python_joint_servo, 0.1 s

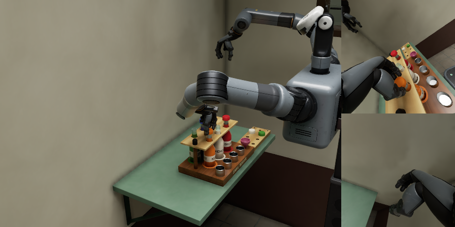R joints 110 88 -99 84 -87 64 -148, 629 -345 404, 0 0 -100, 97 -23 0, 50, tips 16 13 124, 27 80 125, 6 80 124, -13 40 66. L joints 108 79 -127 115 -32 31 108, 459 104 214, 1 -2 -100, -15 99 -2, 32, tips 18 -23 124, 26 -72 124, 6 -72 125, -13 -40 63. Torso joints 707. Base. Camera -300 1356 960, 56 -72 -41, -81 -59 -5
right.servo_j([1.917, 1.544, -1.725, 1.470, -1.511, 1.123, -2.580])
right.gripper.move(0.050)
right.move_thumb(0.016, 0.013, 0.124)
right.move_index(0.027, 0.080, 0.125)
right.move_middle(0.006, 0.080, 0.124)
right.move_ring(-0.013, 0.040, 0.066)
left.servo_j([1.888, 1.380, -2.208, 2.004, -0.557, 0.543, 1.883])
left.gripper.move(0.032)
left.move_thumb(0.018, -0.023, 0.124)
left.move_index(0.026, -0.072, 0.124)
left.move_middle(0.006, -0.072, 0.125)
left.move_ring(-0.013, -0.040, 0.063)
torso.move(0.707)
base.move(0.000, 0.000, 0.000)

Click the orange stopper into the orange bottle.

right.servo_j([1.917, 1.543, -1.725, 1.469, -1.510, 1.123, -2.580])
right.move_middle(0.006, 0.079, 0.124)
right.move_ring(-0.013, 0.040, 0.067)
left.servo_j([1.887, 1.379, -2.208, 2.003, -0.556, 0.543, 1.883])
left.gripper.move(0.030)
left.move_thumb(0.017, -0.027, 0.124)
left.move_index(0.026, -0.073, 0.124)
left.move_middle(0.006, -0.069, 0.125)
left.move_ring(-0.013, -0.040, 0.066)
